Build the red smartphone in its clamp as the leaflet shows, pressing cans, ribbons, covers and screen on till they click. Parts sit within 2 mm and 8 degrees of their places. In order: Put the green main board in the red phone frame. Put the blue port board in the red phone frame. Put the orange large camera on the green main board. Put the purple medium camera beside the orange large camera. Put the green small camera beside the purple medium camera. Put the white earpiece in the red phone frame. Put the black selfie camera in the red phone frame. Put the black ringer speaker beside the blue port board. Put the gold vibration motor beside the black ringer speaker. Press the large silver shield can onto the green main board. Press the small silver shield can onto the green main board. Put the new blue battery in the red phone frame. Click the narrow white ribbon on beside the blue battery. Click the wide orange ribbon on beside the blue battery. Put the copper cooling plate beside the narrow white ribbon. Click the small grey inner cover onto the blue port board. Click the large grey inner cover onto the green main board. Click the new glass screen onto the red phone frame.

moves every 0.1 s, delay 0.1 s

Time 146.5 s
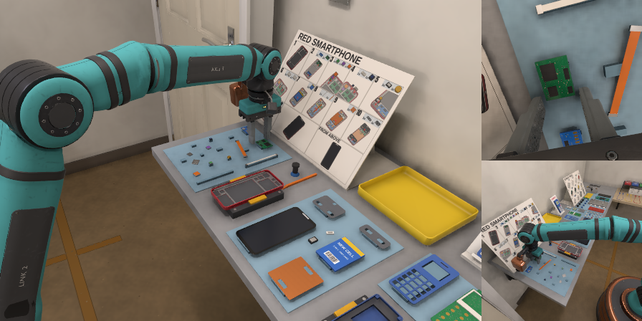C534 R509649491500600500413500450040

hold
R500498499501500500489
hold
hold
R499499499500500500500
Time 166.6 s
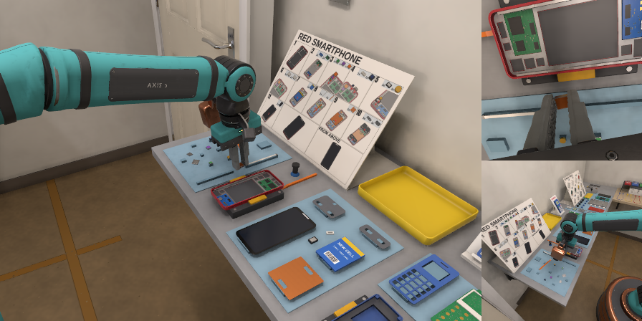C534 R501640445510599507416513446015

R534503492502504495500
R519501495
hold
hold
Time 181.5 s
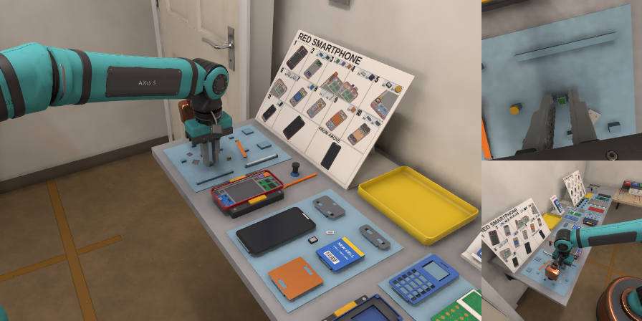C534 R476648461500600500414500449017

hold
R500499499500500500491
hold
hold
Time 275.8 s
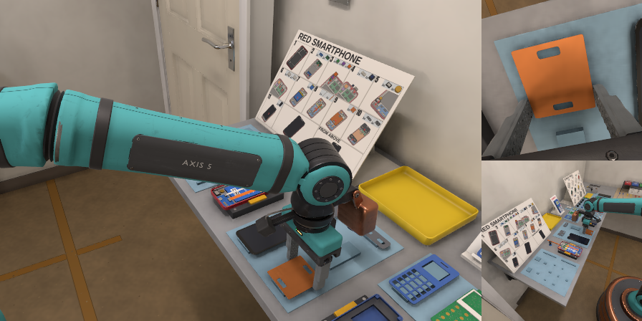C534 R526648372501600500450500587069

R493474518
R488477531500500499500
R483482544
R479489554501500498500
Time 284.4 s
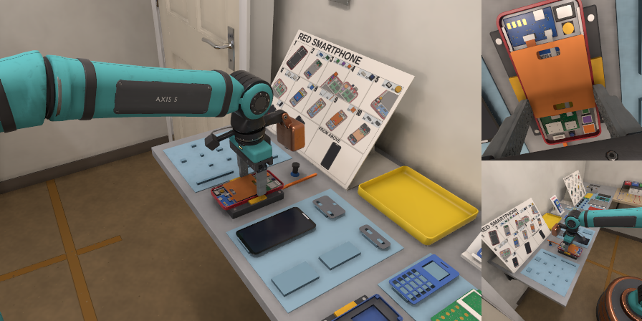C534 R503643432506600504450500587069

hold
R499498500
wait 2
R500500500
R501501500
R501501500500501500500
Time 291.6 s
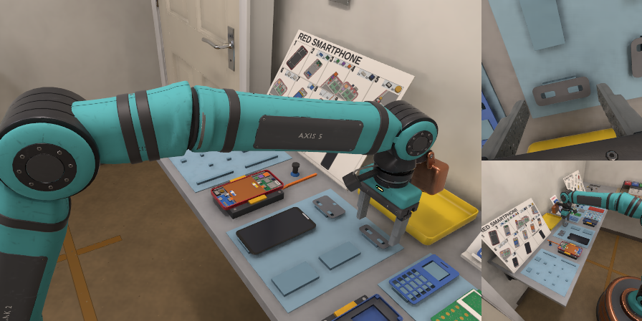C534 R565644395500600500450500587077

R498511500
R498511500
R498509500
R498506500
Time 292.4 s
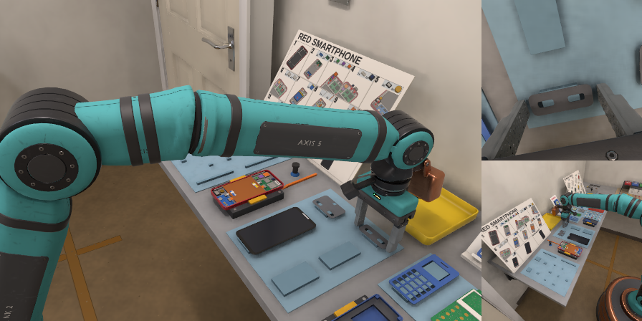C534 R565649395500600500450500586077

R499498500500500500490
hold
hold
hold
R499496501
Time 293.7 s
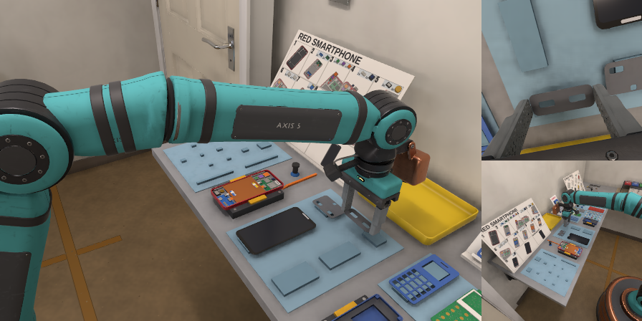C534 R552639400500600500450500586069

R427498526
R426499527
R425499526
R426498526
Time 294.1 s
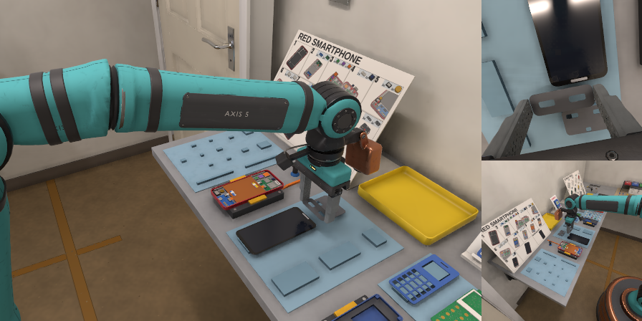C534 R530639407500600500450501586069

R426498526
R426499526
R426501526
R428503526
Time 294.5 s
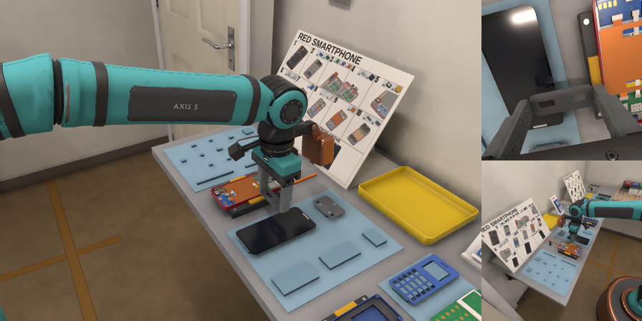C534 R508639415500600499450501586069

R432504524
R443505520
R457505515
R472503510
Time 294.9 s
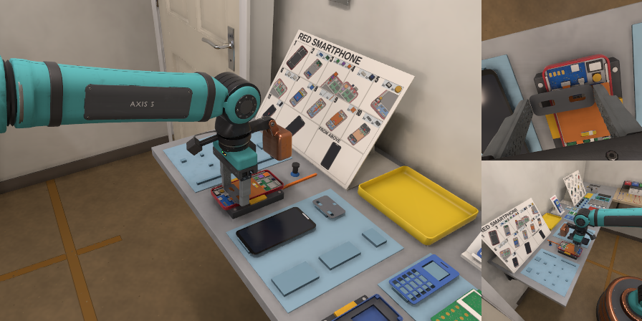C534 R489641421501600499450501586069

R485502505
hold
hold
hold
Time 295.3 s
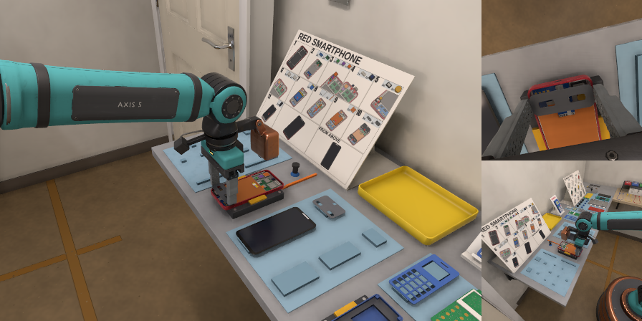C534 R486642423500600500450500586069

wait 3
R500499499
hold
hold
R499501499
R499503499
R499505499
R499505499
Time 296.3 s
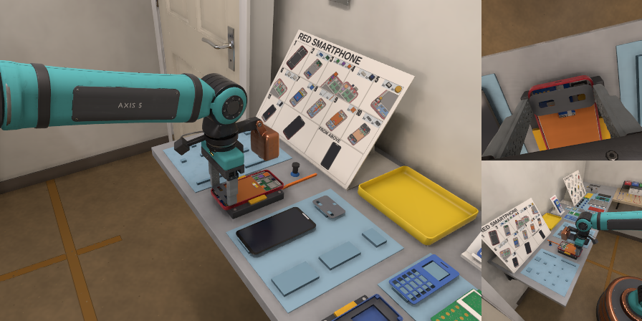C534 R486642422500600500450500586069

hold
R500502499
hold
hold
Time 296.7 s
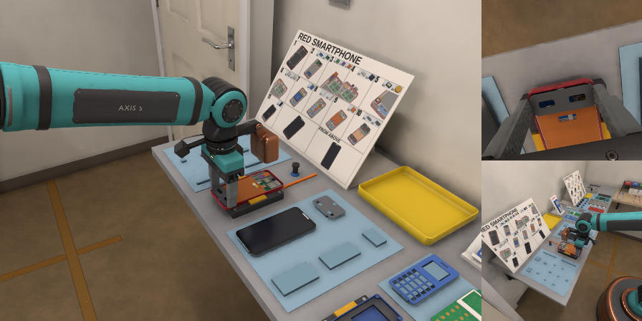C534 R486644422500600500450500586069

hold
R499498500
hold
hold
R499499500
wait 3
R499499499500500500503
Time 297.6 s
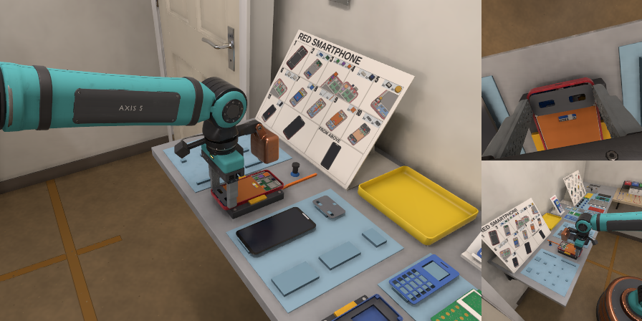C534 R486644422500600500450500586069

hold
hold
hold
R499497500
R499496500
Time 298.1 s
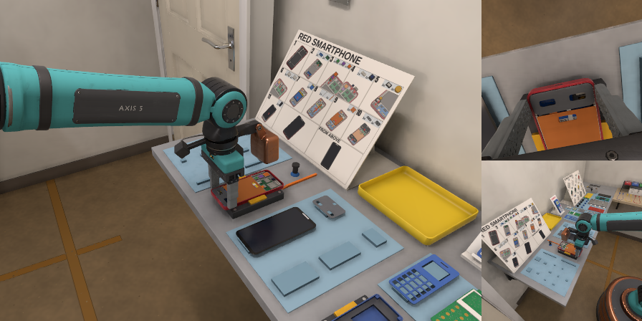C534 R486644422500600500450500586072

R500496500
hold
hold
R499498499500500500463
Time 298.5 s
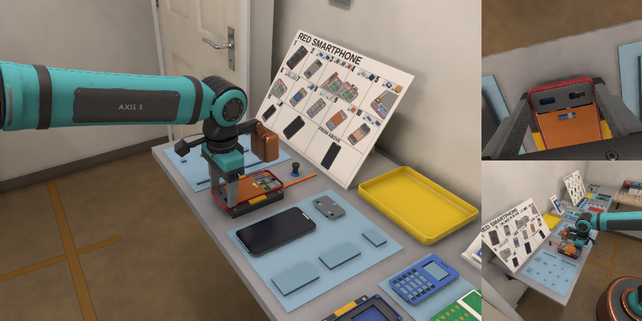C534 R486643422500600500450500586072

hold
hold
hold
hold
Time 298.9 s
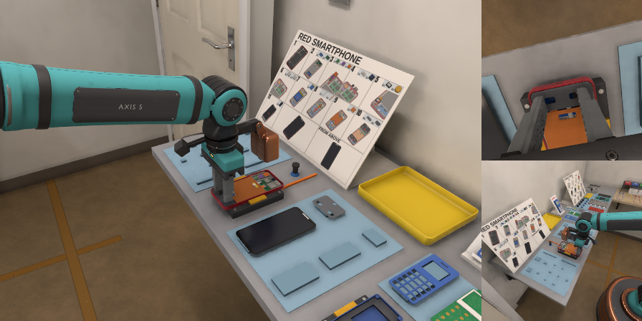C534 R486643422500600500450500586035

R500499500
R500500500
R500502500
R499504500
R499504499
R499503500
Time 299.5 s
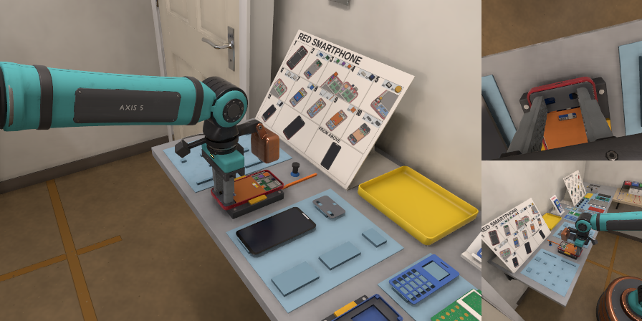C534 R486644422500600500450500586035

hold
R499501500
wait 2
R499498500
R500494499
R503489499
R509484498
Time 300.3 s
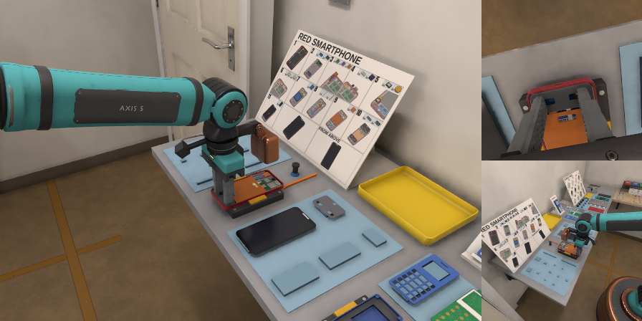C534 R486643422500600500450500586035

R522485497
R536489496500501500540
R553493495500500500540
R566497494500500500540
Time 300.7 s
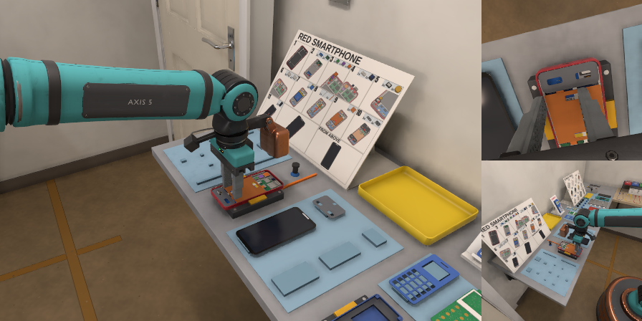C534 R493640422500600500450500587047

R574498493500500499519
R578499492
R579501492
R579504491
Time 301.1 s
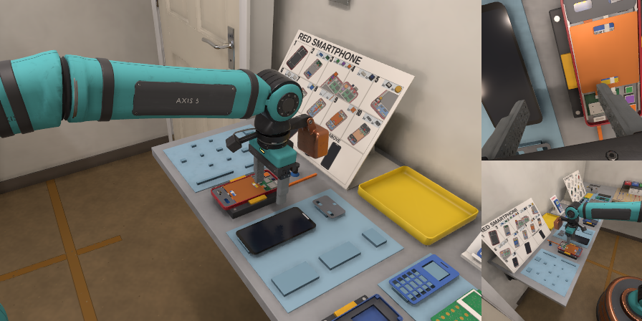C534 R518639420500600500450500587077

R575508492500500500500
R567510493
R553510494
R537509496
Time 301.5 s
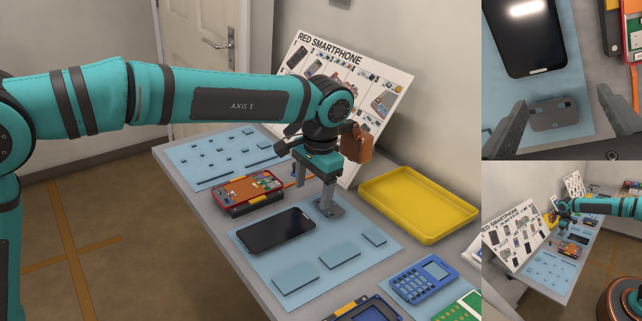C534 R540642418499600500450500587077

R521505498
hold
hold
hold
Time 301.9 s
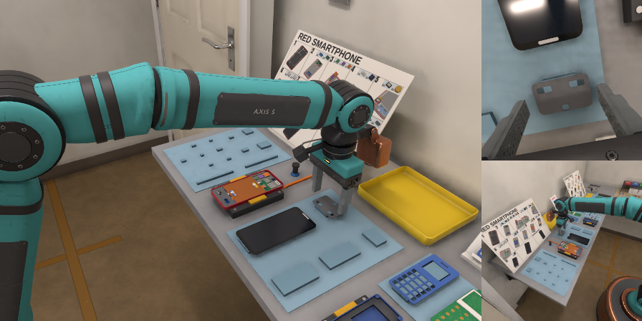C534 R545644418500600500450500587077

R499499500
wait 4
R498499501
hold
hold
R498503500
R498507500
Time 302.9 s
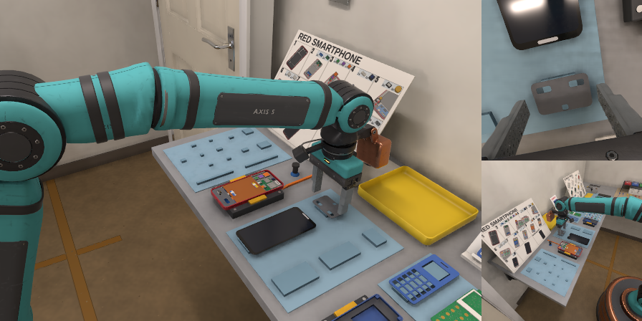C534 R545644418500600500450500587077

R498511500
R498512500
R499509500
R499505500
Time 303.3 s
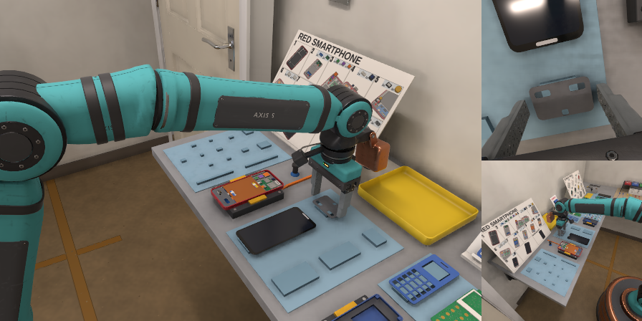C534 R545648418500600500450500587077

R499502500
hold
hold
hold
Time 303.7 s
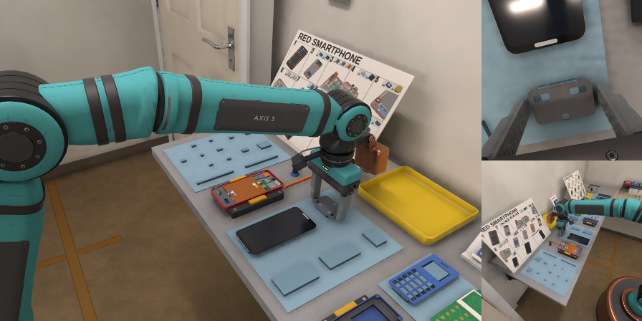C534 R545649418500600500450500587077

R499499500500500500490
hold
hold
hold
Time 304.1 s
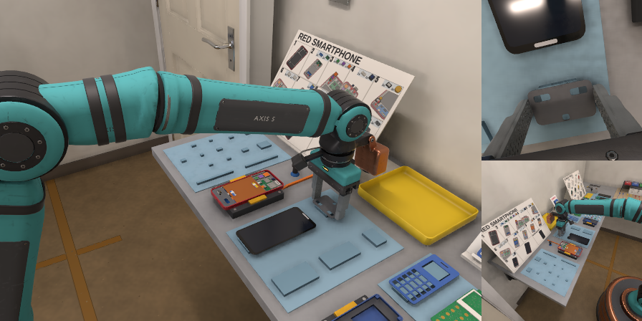C534 R545649418500600500450500587069

R499498500
R499493500
R498488501
R494480503
R488475506
R478475512
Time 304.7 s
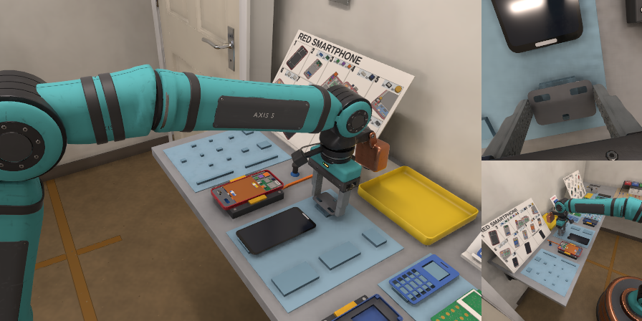C534 R544645418500600500450500587069

R468478518
R458485524
R451492528
R447497531
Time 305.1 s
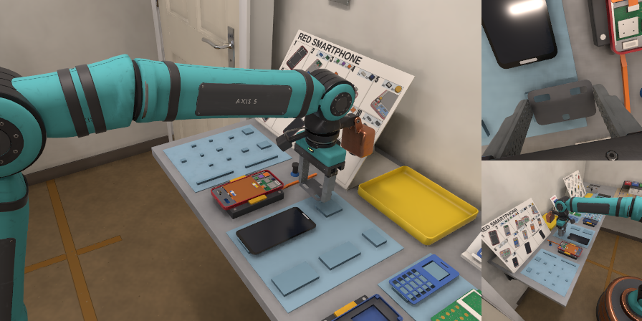C534 R535640423500600500450500587069

R446501531
R448503529
R453505527
R463505521
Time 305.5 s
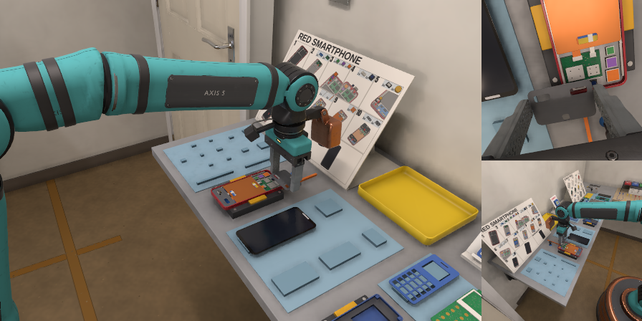C534 R518640433500600500450500587069

R473504515
R484503508
hold
hold
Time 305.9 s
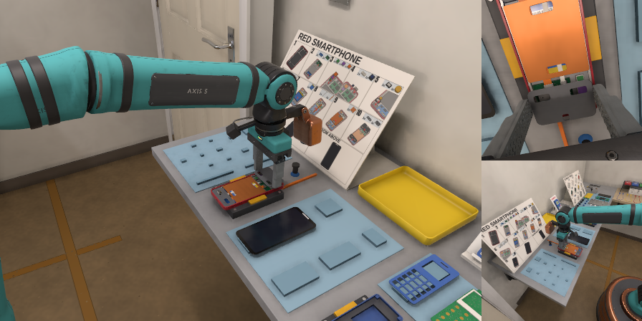C534 R511642437500600500450500587069

hold
R499498500
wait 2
R499501500
R499503500
R499504500
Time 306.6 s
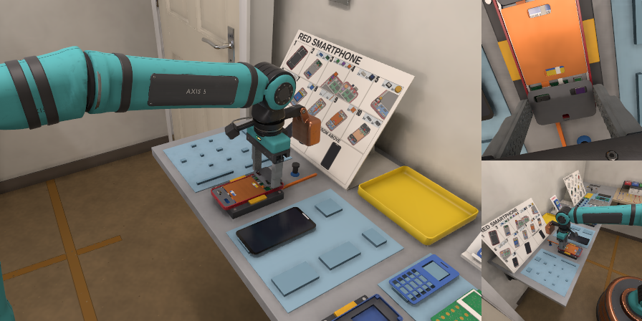C534 R511642437500600500450500587069

R500504500
hold
R500501499
R499500499
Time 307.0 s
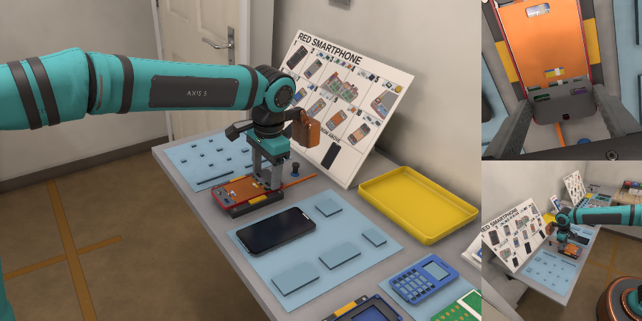C534 R511644437500600500450500587069

hold
hold
hold
R499499500500500499503
hold
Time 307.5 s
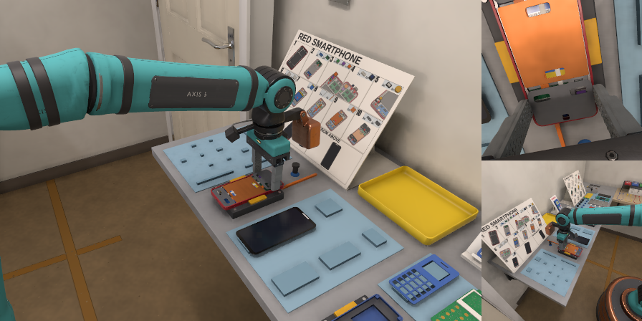C534 R511644437500600500450500587070

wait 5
R500499499
hold
hold
R500497499
R500496500
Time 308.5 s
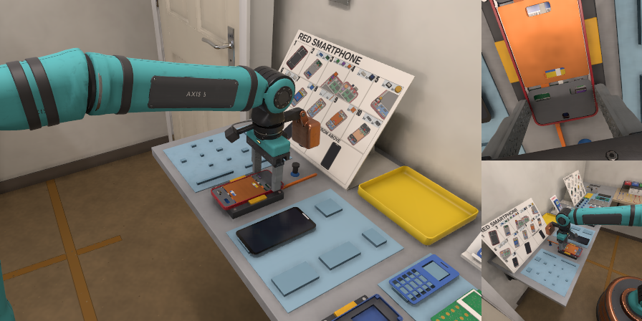C534 R511644437500600500450500587072

R501495500
R502496501
R503497501
hold
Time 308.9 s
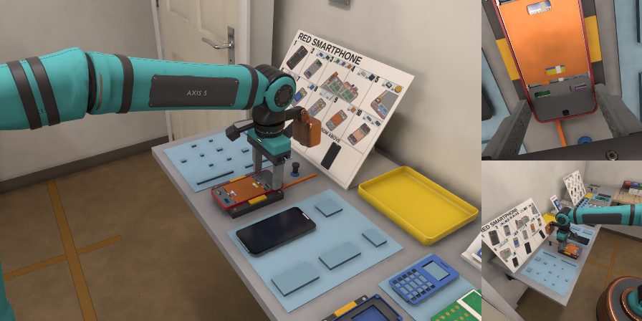C534 R512643437500600500450500587072

hold
R499499500500500500464
hold
hold
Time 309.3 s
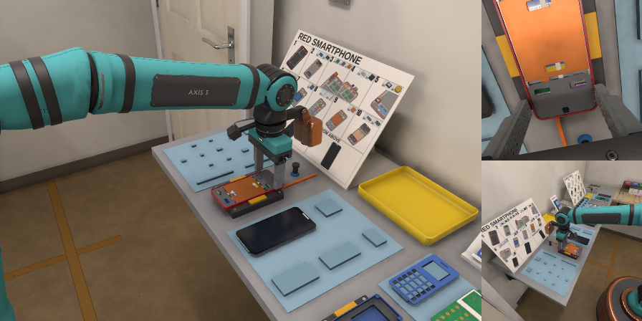C534 R512643437500600500450500587061

hold
hold
R499501500
R499503500
R499504500
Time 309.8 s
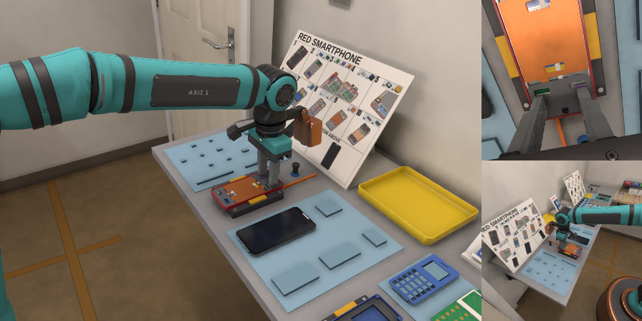C534 R512643438500600500450500587036

R499504499
hold
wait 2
R500502499
hold
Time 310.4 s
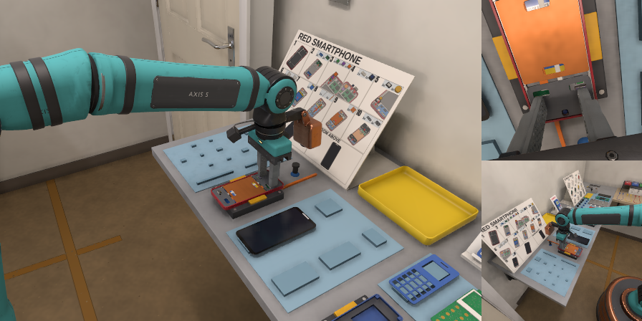C534 R512644438500600500450500587036

R500503500
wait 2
R499500499
R499495499
R500489496
R500484491
R500483480
R501487468500500500540
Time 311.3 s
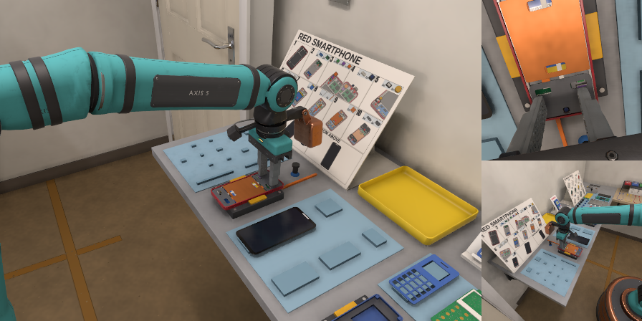C534 R512642436500600500450500587036

R501492455500500500540
R502496446500500500536
R502500440
R502503438
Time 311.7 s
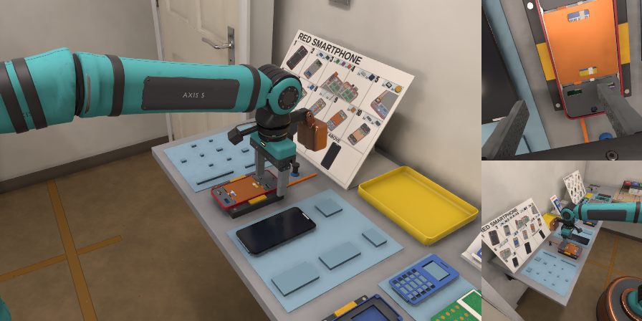C534 R513639423500600500450500587084

R502507441
R502510447
R502510458
R501509470
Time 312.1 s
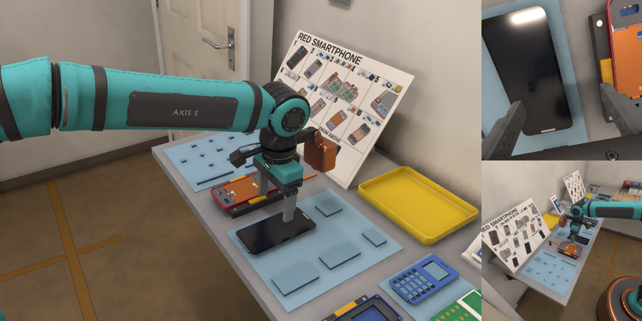C534 R514642406500600501450500587084

R500505482
hold
hold
hold
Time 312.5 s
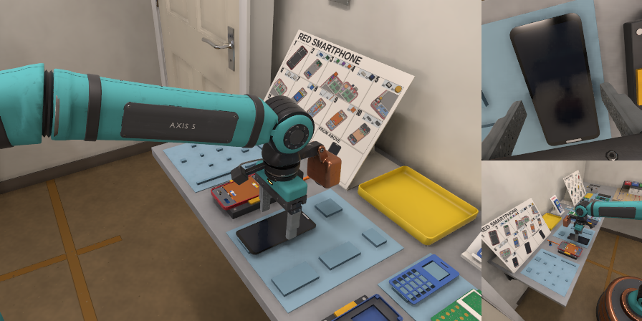C534 R515644400500600500450500587084

hold
R499503501
R499508501
R499511501
R499512500
